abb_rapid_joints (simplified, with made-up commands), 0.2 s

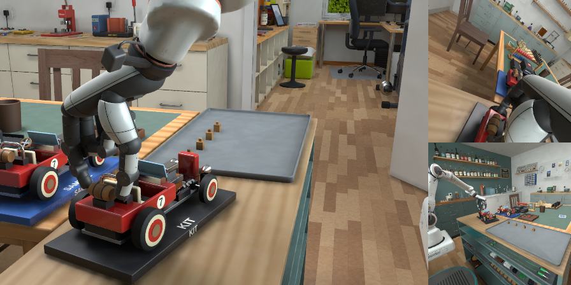R joints -30 20 96 -52 49 55, 669 257 872, 1 -1 -100, 97 -24 1, 32, tips 21 30 176, 21 103 178, 9 63 99, -14 58 87, -31 57 78. Torso joints 363. Base. Camera 317 824 1137, 29 -91 -30, -95 -31 1
MoveAbsJ [-29.8,19.6,96.1,-52.2,49.2,55.0], v10, fine, tool0;
g_MoveTo 31.9;
Set_thumb [21.4,29.6,176.3];
Set_index [21.3,102.9,177.9];
Set_middle [9.3,62.6,99.2];
Set_ring [-14.5,57.9,86.8];
Set_little [-31.4,56.6,78.0];
Set_torso [363.5];
Set_base [0.0,0.0,0.0];

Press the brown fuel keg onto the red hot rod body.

MoveAbsJ [-29.8,19.5,96.1,-52.2,49.3,55.0], v10, fine, tool0;
g_MoveTo 31.8;
Set_thumb [21.5,29.5,176.3];
Set_index [21.3,103.3,177.8];
Set_middle [9.3,62.2,104.1];
Set_ring [-14.5,57.8,89.5];
Set_little [-29.8,55.4,83.1];
Set_base [0.1,0.1,0.0];
